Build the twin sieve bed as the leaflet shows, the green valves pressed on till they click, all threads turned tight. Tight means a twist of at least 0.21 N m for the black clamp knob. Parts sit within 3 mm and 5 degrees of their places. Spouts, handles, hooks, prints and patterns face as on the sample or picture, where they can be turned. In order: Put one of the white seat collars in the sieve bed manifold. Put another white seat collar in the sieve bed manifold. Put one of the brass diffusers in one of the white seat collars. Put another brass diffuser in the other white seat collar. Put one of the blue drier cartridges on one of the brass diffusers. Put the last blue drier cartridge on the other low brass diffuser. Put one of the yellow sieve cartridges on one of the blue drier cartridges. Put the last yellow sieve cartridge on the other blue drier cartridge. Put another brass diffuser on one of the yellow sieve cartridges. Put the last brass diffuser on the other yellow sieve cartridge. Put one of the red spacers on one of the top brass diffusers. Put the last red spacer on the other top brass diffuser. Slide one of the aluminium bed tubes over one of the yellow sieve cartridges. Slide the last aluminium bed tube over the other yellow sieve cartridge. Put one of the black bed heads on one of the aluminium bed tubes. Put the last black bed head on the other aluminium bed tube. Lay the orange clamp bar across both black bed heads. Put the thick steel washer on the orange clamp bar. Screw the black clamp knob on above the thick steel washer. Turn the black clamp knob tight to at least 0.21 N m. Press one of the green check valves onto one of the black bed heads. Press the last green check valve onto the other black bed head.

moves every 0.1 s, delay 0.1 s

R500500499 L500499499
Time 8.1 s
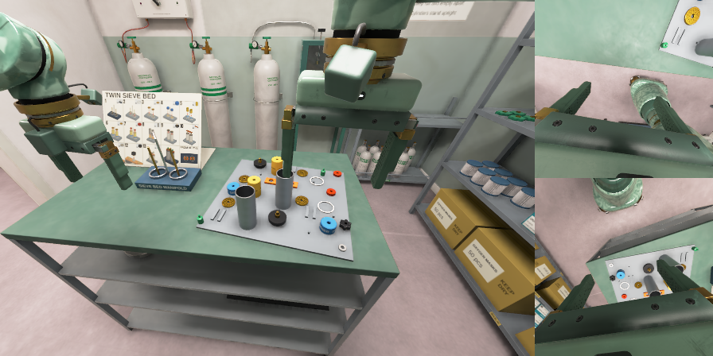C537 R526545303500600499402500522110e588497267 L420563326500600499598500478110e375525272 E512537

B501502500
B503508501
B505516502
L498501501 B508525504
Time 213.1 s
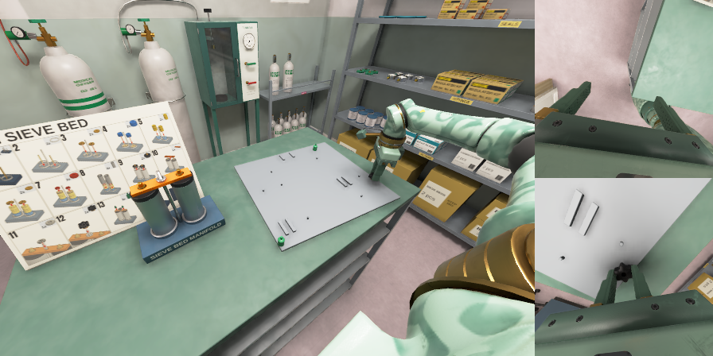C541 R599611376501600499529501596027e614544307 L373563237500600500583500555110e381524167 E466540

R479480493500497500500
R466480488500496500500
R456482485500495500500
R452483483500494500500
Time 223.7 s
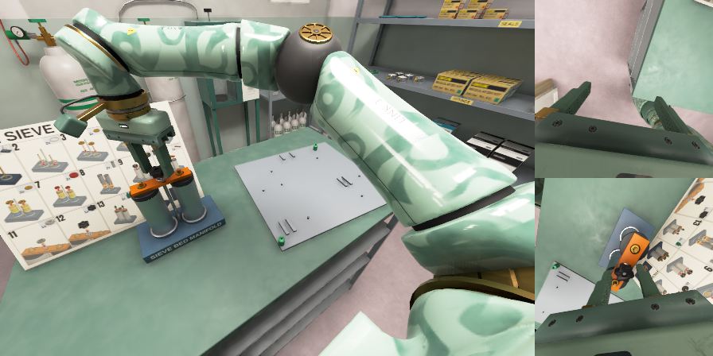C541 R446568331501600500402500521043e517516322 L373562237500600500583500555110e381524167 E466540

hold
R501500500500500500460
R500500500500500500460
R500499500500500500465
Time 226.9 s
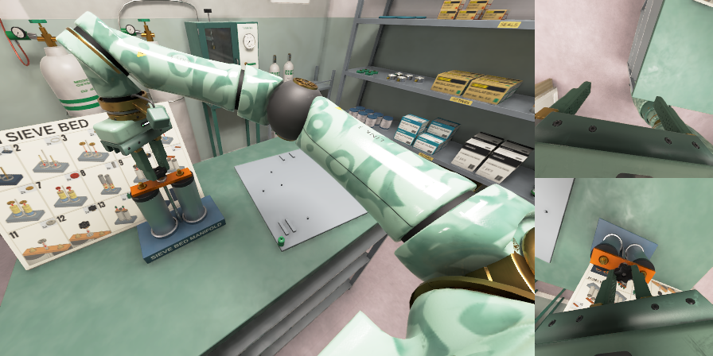C541 R446569331501600500447500415027e515533325 L373563237501600500583500555110e381524168 E466540

R501499500500523500500
hold
hold
hold
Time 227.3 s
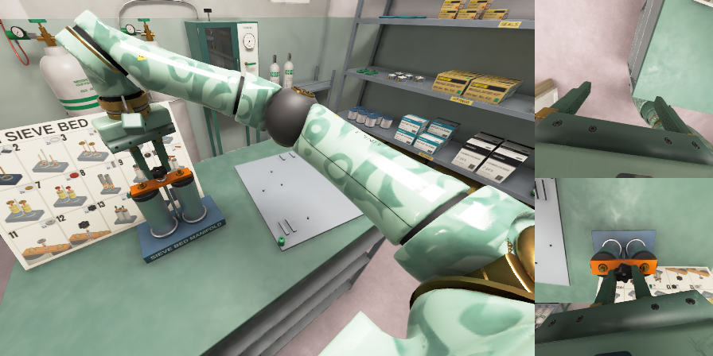C541 R446569331500600500431500428027e514535325 L373563237500600500583500555110e381524167 E466540

R501499500500500500516
hold
hold
hold
R500500499500487500500
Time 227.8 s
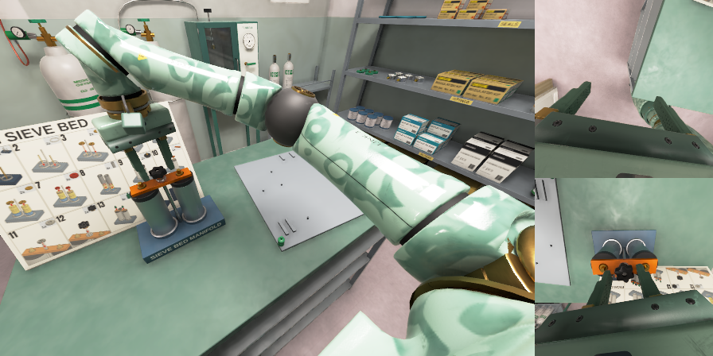C541 R446569331500600500430500428043e514535325 L373563237500600500583500555110e381524167 E466540

R501500499500465500500
R501499499500448500500
R501499500500442500500
R500499500500442500500
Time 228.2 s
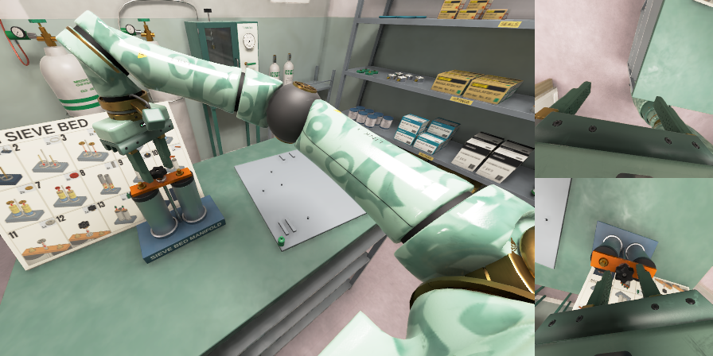C541 R446569331501600500477500403043e515531325 L373563237500600500583500555110e381524167 E466540

R500499500500443500500
R500500499500442500500
R501499499500442500500
R501499499500442500500
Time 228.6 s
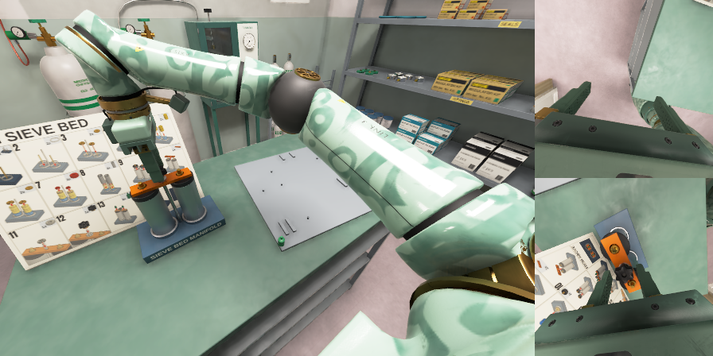C541 R446569331501600500557499418043e516527325 L373563237500600500583500555110e381524167 E466540

R500499500500442500500
R500500500500442500500
R500499499500442501500
R501499499500442501500e502498501
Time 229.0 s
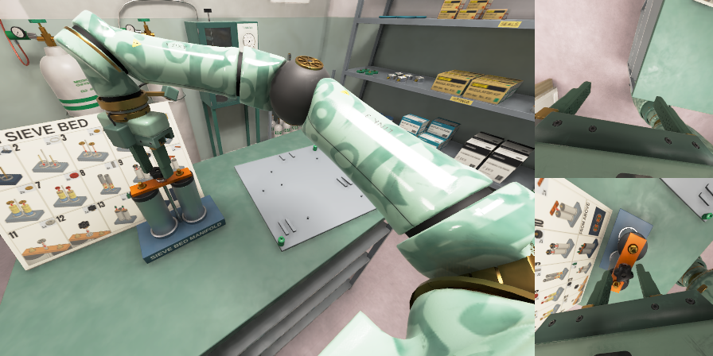C541 R446569331501600500599499487043e516524324 L373563237500600500583500555110e381524167 E466540

R501499500500442500500
R501500500500442500500
R500499500500442500500
R500499500500443500500
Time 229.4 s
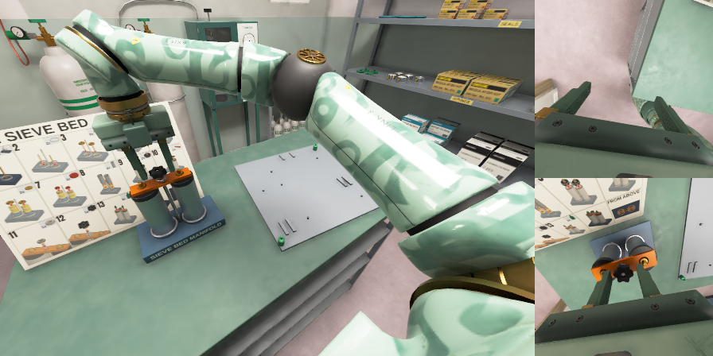C541 R446569331501600500576499565043e517522324 L373562237500600500583500555110e381524167 E466540

R500499499500443500500
R500500499500442500500
R501499500500442500500
R501499500500442500500
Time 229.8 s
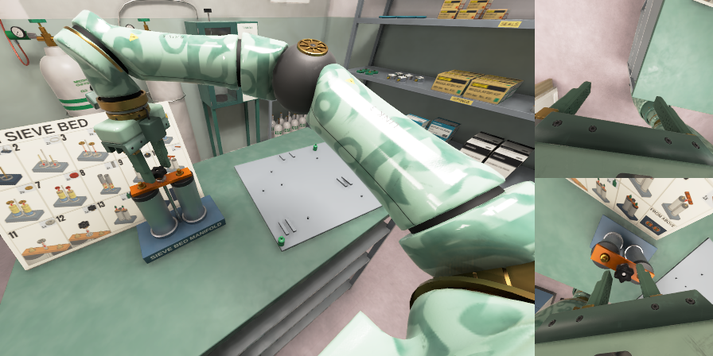C541 R446569331501600500503500600043e517519323 L373562237500600500583500555110e381524167 E466540

R501500500499442500500
R500500499499442500500
R500499500500442500500
R500499500500442500500
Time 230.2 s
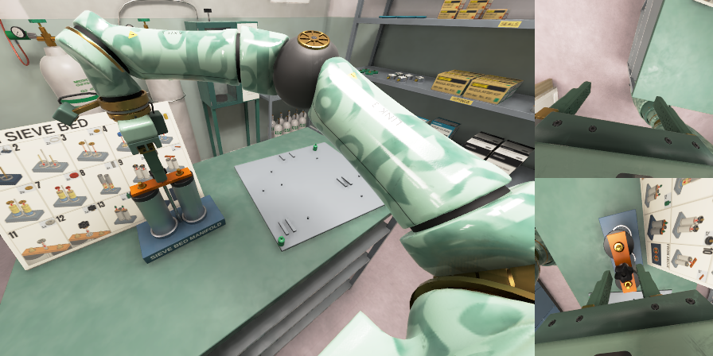C541 R446569331501600500428501569043e517517322 L373562237500600500583500555110e381524167 E466540

R501499500500442500500
R501499499500442500500
R501499499500442500500
R500500500500442500500
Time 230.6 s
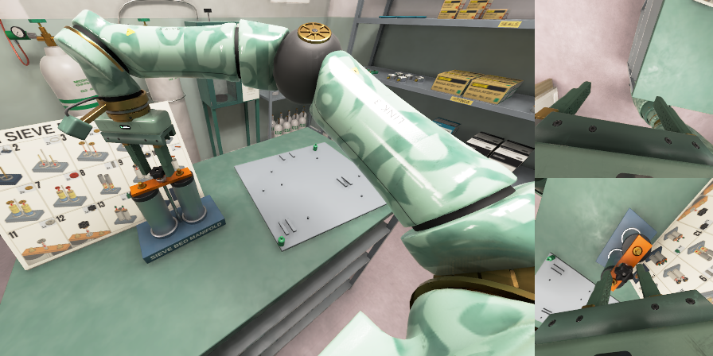C541 R446569331501600500400501492043e517515321 L373562237500600500583500555110e381524167 E466540

R500500500500442500500
R501499500500455500500
R501499500500477500500e501495498
hold
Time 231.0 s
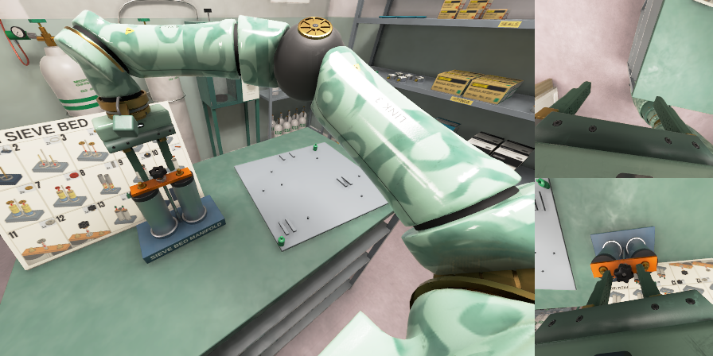C541 R446569331501600500429501429043e517514321 L373563237500600500583500555110e381524167 E466540

hold
R501500500500500500460
R500500500500500500460
R500499499500500500462e500497498
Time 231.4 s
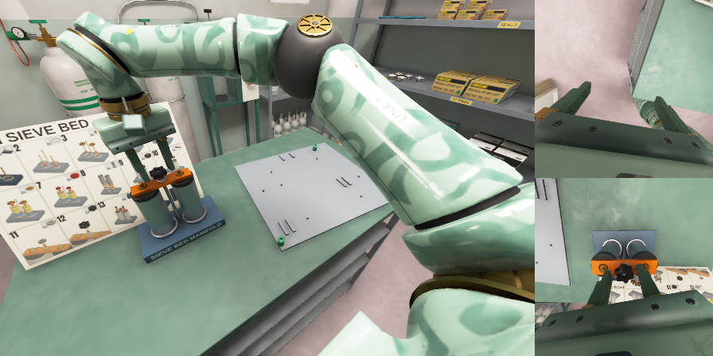C541 R446569331501600500431500428027e517514321 L373563237501600500583500555110e381524167 E466540

R501499500e500496498
R501499500500513500500
R501499500500535500500
R501499500500552500500
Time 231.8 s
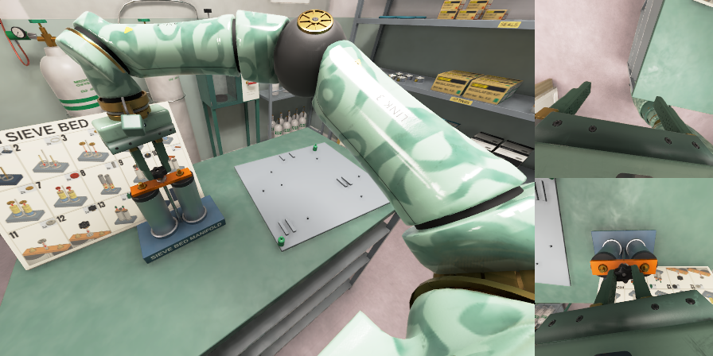C541 R446569331501600500422500437027e517513320 L373563237500600500583500555110e381524168 E466540

R501499500500557500500
R501499500500558500500
R501499500500558500500
R501499500500558500500
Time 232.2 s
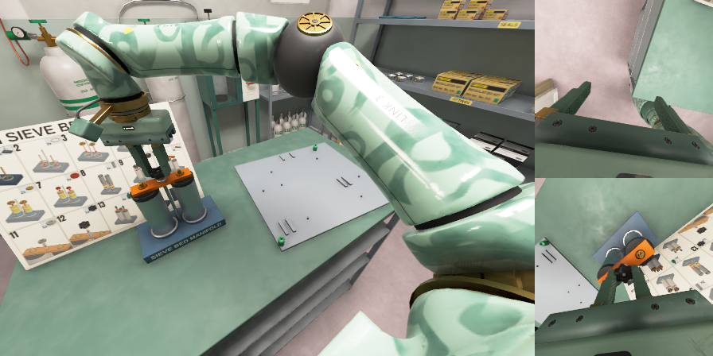C541 R446569331501600500403501524027e517514321 L373563237501600500583500555110e381524168 E466540

R501499500500558500500
R501499500500558500500
R501499500500558500500
R502499500500558500500
